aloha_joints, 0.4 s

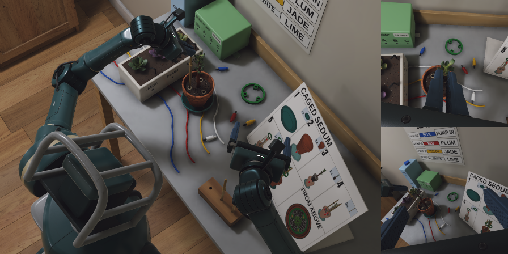R joints 92 44 -34 121 -101 87 44, 431 -119 496, 74 54 -40, 55 -83 -11, 110. L joints 62 48 -28 101 -116 91 13, 571 289 289, 63 -22 -74, -33 -95 0, 6. Torso joints 376. Base. Camera -122 -465 1623, 34 36 -87, 76 -65 2
[1.084, 0.844, -0.483, 1.766, -2.033, 1.596, 0.230, 0.06, 1.611, 0.761, -0.595, 2.106, -1.769, 1.523, 0.766, 1.00, 0.376, 0.000, 0.000, 0.000]

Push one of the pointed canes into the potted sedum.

[1.045, 0.853, -0.484, 1.777, -2.038, 1.568, 0.232, 0.00, 1.611, 0.761, -0.595, 2.106, -1.769, 1.523, 0.766, 1.00, 0.376, 0.000, 0.000, 0.000]
